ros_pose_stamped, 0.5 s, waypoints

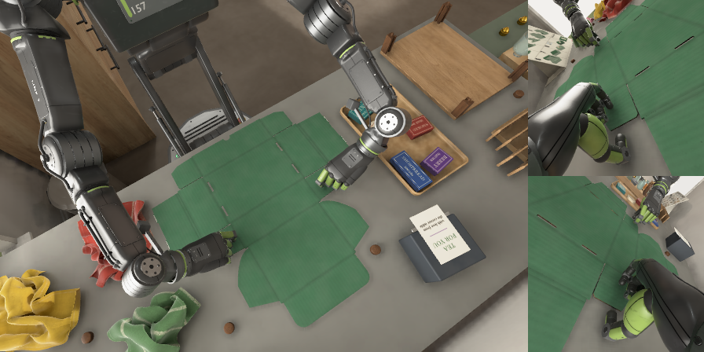R 566 -178 -1, 0 11 -99, 4 99 11, 29, tips 16 16 107, 16 78 107, 6 44 74, -10 40 66, -22 39 60. L 569 180 -1, 1 -11 -99, -4 99 -11, 29, tips 17 -16 107, 16 -77 108, 6 -44 74, -10 -40 66, -21 -39 60. Base. Camera 749 -104 741, -36 16 -92, 53 84 -6
right_pose: {position: {x: 0.5655, y: -0.1783, z: -0.0006}, orientation: {x: -0.022, y: -0.998, z: -0.055, w: 0.000}}
right_gripper: {position: 0.0295}
right_thumb: {thumb_x: 0.0164, thumb_y: 0.0162, thumb_z: 0.1069}
right_index: {index_x: 0.0162, index_y: 0.0776, index_z: 0.1074}
right_middle: {middle_x: 0.0059, middle_y: 0.0438, middle_z: 0.0739}
right_ring: {ring_x: -0.0101, ring_y: 0.0400, ring_z: 0.0661}
right_little: {little_x: -0.0216, little_y: 0.0391, little_z: 0.0595}
left_pose: {position: {x: 0.5689, y: 0.1797, z: -0.0008}, orientation: {x: -0.022, y: 0.998, z: -0.053, w: 0.001}}
left_gripper: {position: 0.0293}
left_thumb: {thumb_x: 0.0169, thumb_y: -0.0164, thumb_z: 0.1068}
left_index: {index_x: 0.0162, index_y: -0.0775, index_z: 0.1076}
left_middle: {middle_x: 0.0059, middle_y: -0.0438, middle_z: 0.0739}
left_ring: {ring_x: -0.0097, ring_y: -0.0402, ring_z: 0.0662}
left_little: {little_x: -0.0212, little_y: -0.0392, little_z: 0.0597}
base: {forward: 0.0000, left: 0.0000, turn_left: 0.000}

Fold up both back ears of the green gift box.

right_pose: {position: {x: 0.5652, y: -0.1621, z: -0.0024}, orientation: {x: -0.022, y: -0.998, z: -0.061, w: 0.005}}
right_gripper: {position: 0.0305}
right_thumb: {thumb_x: 0.0163, thumb_y: 0.0152, thumb_z: 0.1074}
right_index: {index_x: 0.0162, index_y: 0.0777, index_z: 0.1074}
right_middle: {middle_x: 0.0059, middle_y: 0.0438, middle_z: 0.0740}
right_ring: {ring_x: -0.0101, ring_y: 0.0400, ring_z: 0.0662}
right_little: {little_x: -0.0214, little_y: 0.0391, little_z: 0.0596}
left_pose: {position: {x: 0.5676, y: 0.1623, z: -0.0017}, orientation: {x: -0.020, y: 0.998, z: -0.059, w: -0.002}}
left_gripper: {position: 0.0299}
left_thumb: {thumb_x: 0.0155, thumb_y: -0.0150, thumb_z: 0.1070}
left_index: {index_x: 0.0162, index_y: -0.0776, index_z: 0.1076}
left_middle: {middle_x: 0.0060, middle_y: -0.0438, middle_z: 0.0740}
left_little: {little_x: -0.0210, little_y: -0.0392, little_z: 0.0598}
base: {forward: 0.0001, left: -0.0002, turn_left: 0.000}
